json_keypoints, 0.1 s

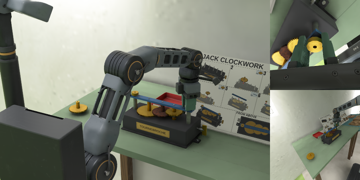R 534 -114 147, 0 0 -100, -72 -69 0, 26. Base. Camera -885 -710 893, 79 46 -41, 49 -87 -3
{"arm": {"points": [533.6, -114.7, 267.3, 550.5, -98.4, 147.4, 517.3, -130.2, 147.2]}, "base": [0.0, 0.0, 0.000]}

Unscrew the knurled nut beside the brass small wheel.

{"arm": {"points": [533.6, -114.9, 267.2, 537.8, -105.4, 147.3, 531.4, -124.4, 147.2]}}
